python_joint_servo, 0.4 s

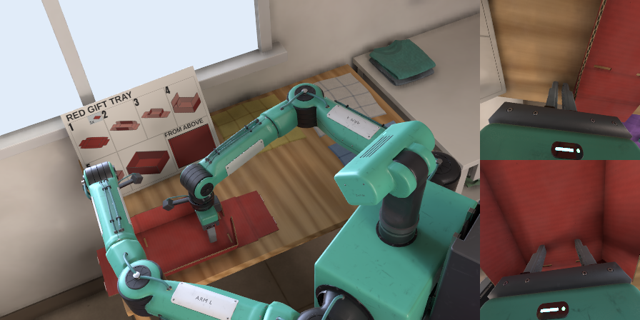R joints 92 11 -97 88 92 -84 18, 570 49 775, 0 0 -100, 86 -51 0, 60. L joints 87 18 -85 48 85 -91 -89, 789 187 784, 0 1 -100, -87 49 0, 9. Torso joints 450. Base. Camera -170 663 2040, 47 -50 -72, -79 -61 -9
right.servo_j([1.609, 0.190, -1.685, 1.544, 1.610, -1.463, 0.308])
right.gripper.move(0.060)
left.servo_j([1.514, 0.312, -1.482, 0.840, 1.476, -1.589, -1.558])
left.gripper.move(0.009)
torso.move(0.450)
base.move(0.000, 0.000, 0.000)

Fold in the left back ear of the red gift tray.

right.servo_j([1.599, 0.190, -1.692, 1.538, 1.606, -1.456, 0.304])
left.servo_j([1.525, 0.396, -1.509, 0.946, 1.505, -1.583, -1.542])
left.gripper.move(0.053)
torso.move(0.449)
